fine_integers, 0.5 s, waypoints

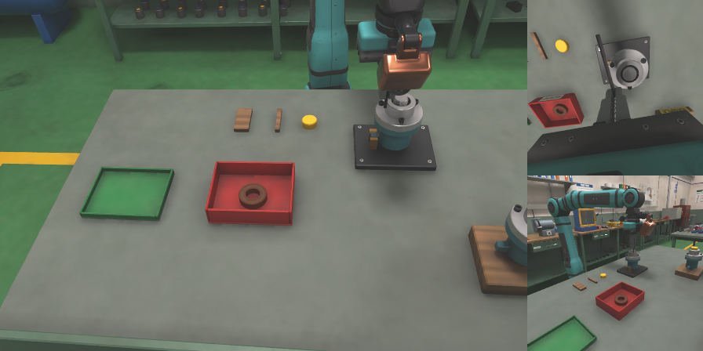R 499 121 160, 0 0 -100, -15 99 0, 4. Camera 1178 55 662, -67 -16 -73, -16 98 -7
49896,12078,16003,-2328,31316,-31,426

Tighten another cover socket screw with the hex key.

51169,14691,15992,-20411,23847,82,38
